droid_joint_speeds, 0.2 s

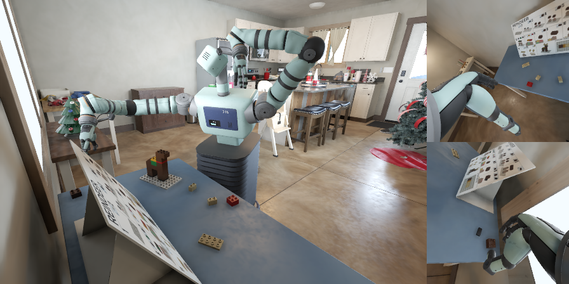R joints 76 74 -39 81 113 -80 13, 663 -327 877, -1 1 -100, 84 54 0, 27, tips 13 12 90, 13 66 91, 5 37 62. L joints 170 72 -82 123 -122 155 -129, 330 151 1136, 0 0 -100, -82 -57 0, 81, tips 13 10 103, 18 -89 104, 3 -90 105. Torso joints 103. Base. Camera 1114 412 1194, -85 -40 -34, -43 90 0

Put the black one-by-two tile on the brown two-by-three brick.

[0.01, -0.65, -0.02, -0.66, -0.07, 0.07, -0.88, 0.66, 0.000, 0.000, 0.000, 0.000, 0.000, 0.000, 0.000, 0.000, 0.000, 0.00, 0.00, 0.00, 0.00, 0.00, 0.00, 0.00, 0.00, 0.000, 0.000, 0.000, 0.000, 0.000, 0.000, 0.000, 0.000, 0.000, 0.000, 0.000, 0.000, 0.00]
